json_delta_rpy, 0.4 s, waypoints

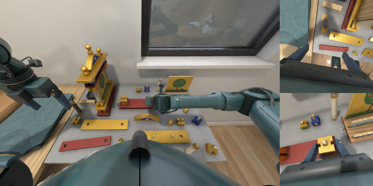R 481 -87 49, 68 0 -73, 1 -100 0, 56. L 319 329 206, 0 0 -100, 0 -100 0, 110. Base. Head 0 46. Camera 110 0 492, 70 0 -72, 0 -100 0

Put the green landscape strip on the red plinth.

{"right": {"position": {"x": -0.8, "y": 0.0, "z": 46.7}, "rotation": {"roll": 0.0, "pitch": 0.0, "yaw": 0.3}}, "base": {"forward": -0.1, "left": 0.0, "turn_left": 0.0}}
